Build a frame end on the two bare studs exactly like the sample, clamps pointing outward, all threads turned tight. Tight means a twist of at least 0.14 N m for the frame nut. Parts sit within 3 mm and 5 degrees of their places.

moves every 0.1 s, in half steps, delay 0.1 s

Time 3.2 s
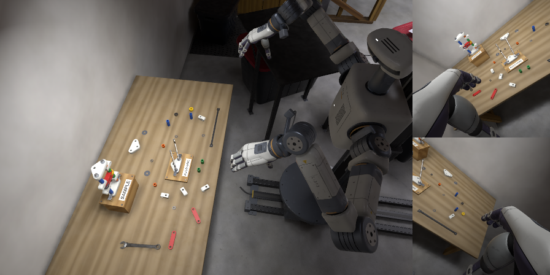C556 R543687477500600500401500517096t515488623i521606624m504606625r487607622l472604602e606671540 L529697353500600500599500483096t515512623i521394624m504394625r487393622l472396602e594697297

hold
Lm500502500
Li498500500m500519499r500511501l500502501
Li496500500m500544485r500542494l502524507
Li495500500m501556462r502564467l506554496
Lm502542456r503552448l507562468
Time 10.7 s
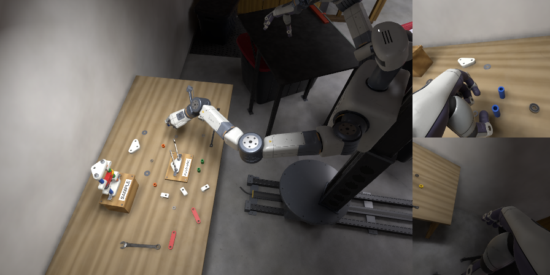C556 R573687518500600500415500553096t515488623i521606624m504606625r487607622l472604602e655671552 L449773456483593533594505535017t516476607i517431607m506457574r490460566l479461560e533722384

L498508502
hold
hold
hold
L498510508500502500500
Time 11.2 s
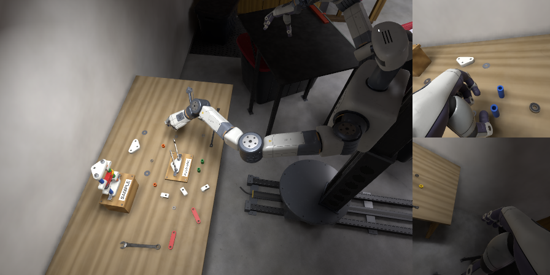C556 R573687518500600500415500553096t515488623i521606624m504606625r487607622l472604602e655671552 L449774456482593533593505535017t516476607i517431607m506457574r490460566l479461560e534723385

L496522516
L494540522
L492552522
L494556516
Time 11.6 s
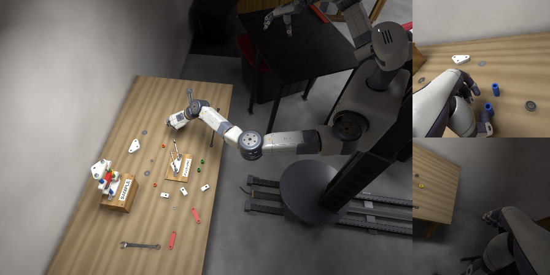C556 R573687518500600500415500553096t515488623i521606624m504606625r487607622l472604602e655671552 L448779459483593533594505534017t516476607i517431607m506457574r490460566l479461560e534725388

L496546508
L498532502
L500516502
hold
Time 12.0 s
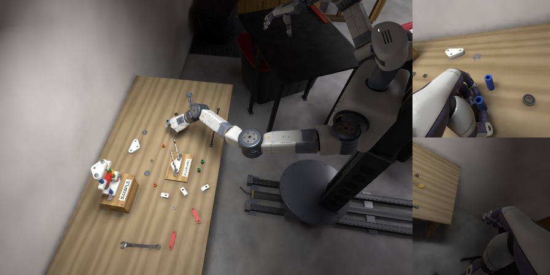C556 R573687518500600500415500553096t515488623i521606624m504606625r487607622l472604602e655671552 L447788461483593533594505534017t516476607i517431607m506457574r490460566l479461560e536730394

L500502500
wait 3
Lt501495499i500505500
hold
Lt501495500i501505500
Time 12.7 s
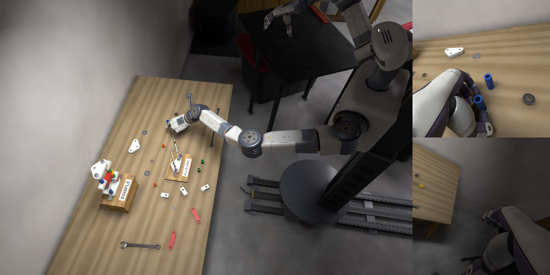C556 R573687518500600500415500553096t515488623i521606624m504606625r487607622l472604602e655671552 L447788461483593533594505534014t517474606i517433608m506457574r490460566l479461560e536730394

Li501505500
Li500505500
Lt500498500i500505500
Lt500497500i500505500
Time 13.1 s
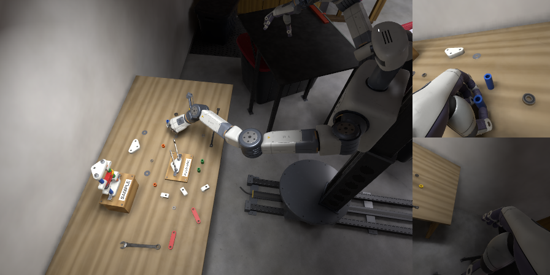C556 R573687518500600500415500553096t515488623i521606624m504606625r487607622l472604602e655671552 L447788461483593533594505534008t517470607i518438608m506457574r490460566l479461560e536730394

Lt500496500i501505500
Lt500500499i500501499
Lt501497498i501503498m500500498r500500498l500500498
Lt501494496i501506496m500500497r500500497l500500497
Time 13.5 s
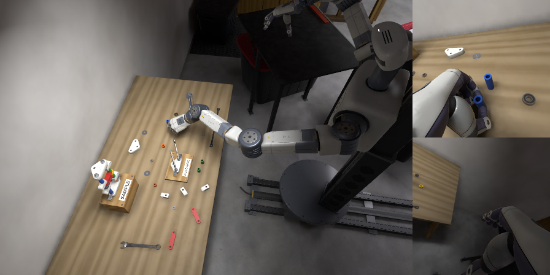C556 R573687518500600500415500553096t515488623i521606624m504606625r487607622l472604602e655671552 L447788461483593533594505534005t517469607i518441608m506457574r490460566l479461560e536730394

Lt501493497m500500497l501500497
L500496500t500492497i501509496m500500497r500500497l501500497
L502488500m500500497r500500497
L500470494t500495497i501507497m500500497l500500498
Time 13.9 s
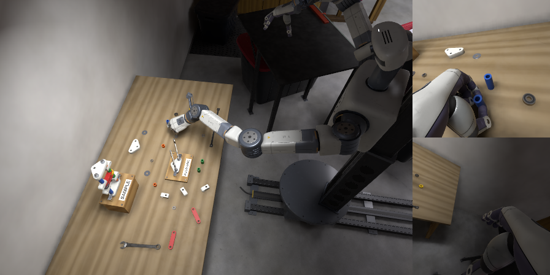C556 R573687518500600500415500553096t515488623i521606624m504606625r487607622l472604602e655671552 L447787461483593533594505534004t518468607i518441608m506457570r490460563l479461556e535729394

L498454484500502500500t500497498i501504498m500500497r500500497l500500498e492474472
L495438466500504500500m500500497l500499498e489466452
L491428446500508500500r500499498e491464432
L489426432500510500500m500499498l500499499e495466422
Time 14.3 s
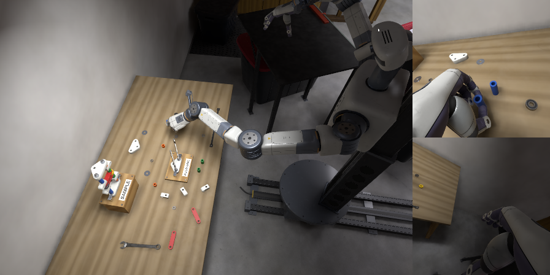C556 R573687518500600500415500553096t515488623i521606624m504606625r487607622l472604602e655671552 L447778457483593533594505533004t518468607i518441608m506457566r490460559l479460554e534724385

L485426424500512500500e501466420
L485430424500512498500
L485432420500512498500i501505497r500499499l500499499
L487432422500510500500i501506497m500500499
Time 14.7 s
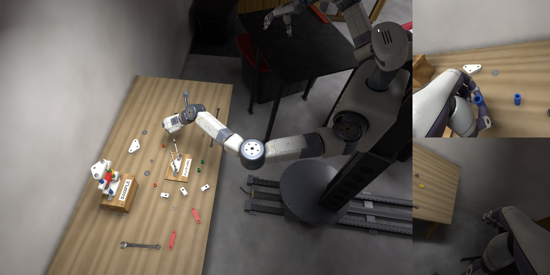C556 R573687518500600500415500553096t515488623i521606624m504606625r487607622l472604602e655671552 L444763442486593535597505525004t518468607i518441608m506456565r490459559l479460553e534717370

L489430422502508500500
L493426424t500497498r499499499
L499426428l500500499
L507428426500498500500m500499499r500499498e517468444
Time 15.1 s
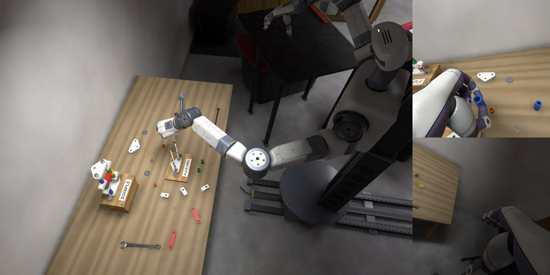C556 R573687518500600500415500553096t515488623i521606624m504606625r487607622l472604602e655671552 L442749426488592536598505521004t518468607i518441608m506456564r490458558l478459552e536713359

L517432424500494500500
L523440416498490500500
L527450414500488500500
L528460411500488500500
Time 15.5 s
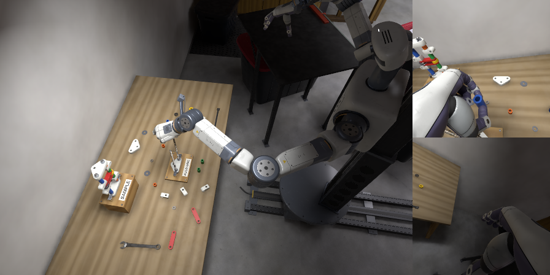C556 R573687518500600500415500553096t515488623i521606624m504606625r487607622l472604602e655671552 L446736410486593535597505525005t518468607i518441608m506455563r490458556l478459551e541708346

L531470413500488498500
L527486424500490498500
L521502440500492500500
L513514460500494500500
